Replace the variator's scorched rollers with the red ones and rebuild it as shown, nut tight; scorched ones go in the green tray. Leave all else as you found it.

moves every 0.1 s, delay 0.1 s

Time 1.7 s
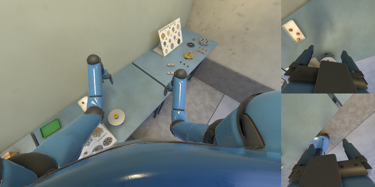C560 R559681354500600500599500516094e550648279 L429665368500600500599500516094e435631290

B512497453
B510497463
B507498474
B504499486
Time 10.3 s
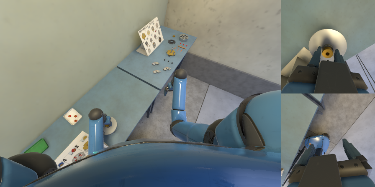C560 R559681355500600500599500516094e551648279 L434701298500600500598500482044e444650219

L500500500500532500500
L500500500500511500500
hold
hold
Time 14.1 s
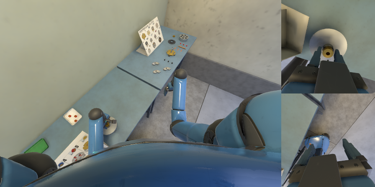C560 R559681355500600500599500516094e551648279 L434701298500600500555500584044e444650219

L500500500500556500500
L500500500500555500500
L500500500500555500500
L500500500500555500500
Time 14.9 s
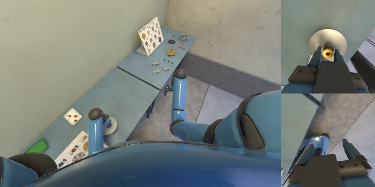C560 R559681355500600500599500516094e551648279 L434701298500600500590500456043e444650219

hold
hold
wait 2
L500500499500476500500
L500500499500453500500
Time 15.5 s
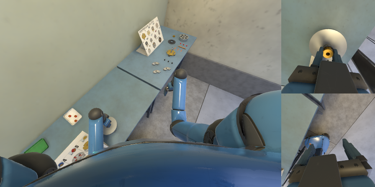C560 R559681355500600500599500516094e551648279 L434701298500600500591500459033e444650219

L500500499500445500500
L500500499500445500500
L501500499500445500500
L501500499500445500500
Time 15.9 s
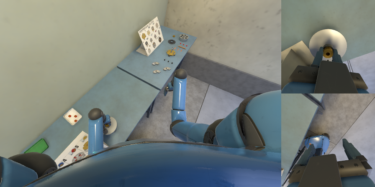C560 R559681355500600500599500516094e552648279 L434701298500600500587500549033e445650219

L501500499500444500500
L501500499500444500500
L501500499500444500500
L501500500499445500500
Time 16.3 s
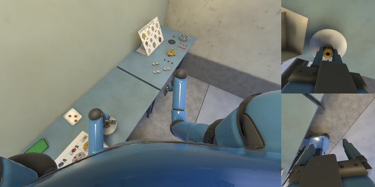C560 R559681355500600500599500516094e552648279 L434701298500600500530500595033e445650219

L501500500500445499500
L501500500500444499500
L501500500500444500500
L501500500500445500500
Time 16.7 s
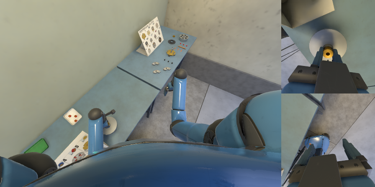C560 R559681355500600500599500516094e552648279 L434700298500600500448500586033e445650219

L501500500500445500500
L501500500500448500511
L501500500500468500500
L501500500500489500500
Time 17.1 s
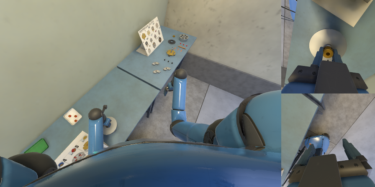C560 R559681355500600500599500516094e552648279 L434700298500600500403500523035e445650219

hold
L500500501500504500500
L500500500500524500500
L499500500500545500500
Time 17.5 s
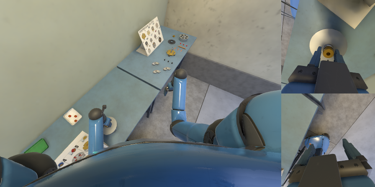C560 R559681355500600500599500516094e551648279 L434701298500600500404500528044e444650219

L499500500500554500500
L500499500500555500500
L501499500500555500500
L500500500500555500500
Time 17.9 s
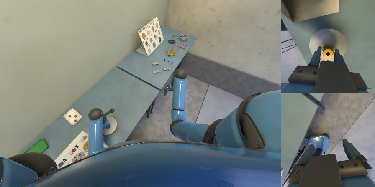C560 R559681355500600500599500516094e551648279 L434700298500600500454500589044e444650219

L500500500500555500500
L500500500500556500500
L500500500500556500500
L500500500500556500500
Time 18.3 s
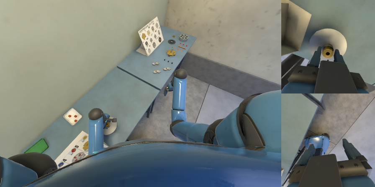C560 R559681355500600500599500516094e551648279 L434701298500600500537500593044e444650219

L500500499500555500500
L500499499500555500500
L500499500500556500500
L500500500500555500500
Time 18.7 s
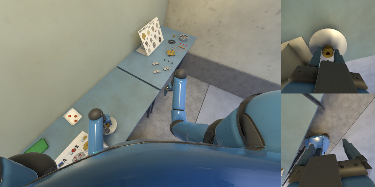C560 R559681355500600500599500516094e551648279 L434700298500600500594500534044e444650219

L500500500500555500500
L500500500500552500476
L500500500500532500500
L500500500500511500500
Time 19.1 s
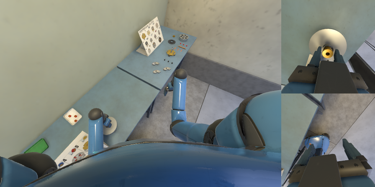C560 R559681355500600500599500516094e551648279 L434701298501600500590500456044e445650219

hold
hold
hold
hold
hold
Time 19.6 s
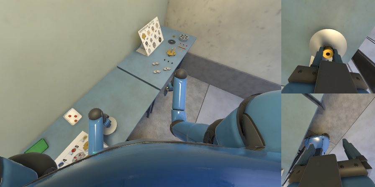C560 R559681355500600500599500516094e552648279 L434701298500600500589500455033e445650219

L500499500500476500500
L500499500500453500500
L500499500500445500500
L501499500500445500500
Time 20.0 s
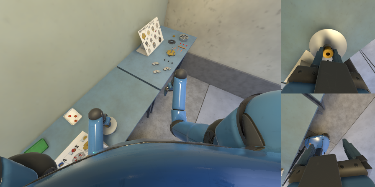C560 R559681355500600500599500516094e552648279 L434701298500600500600500499033e445650219

L501499500500445500500
L501499499500445500500
L501499499500444500500
L501499500499444499500
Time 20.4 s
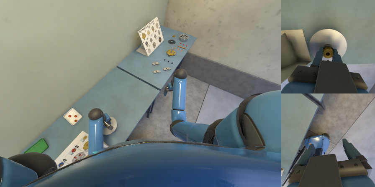C560 R559681355500600500599500516094e552648279 L434700298500600500567500574033e445650219

L501499500500444499500
L501499500500444500500
L501499500500445500500
L501499500500445500500
